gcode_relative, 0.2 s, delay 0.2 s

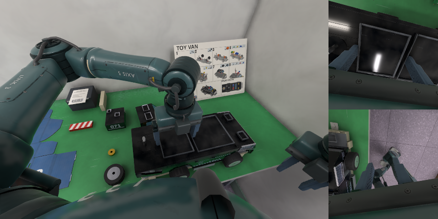R 304 -263 154, 1 0 -100, -66 -76 -1, 42. L 331 48 166, 1 0 -100, 49 -87 1, 102. Base. Head 16 46. Camera 107 22 512, 67 19 -72, 27 -96 0

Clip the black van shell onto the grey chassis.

T2 G91 G1 X0.3 Y-0.7 Z-9.7 A0.0 B0.0 C0.0 S92.5
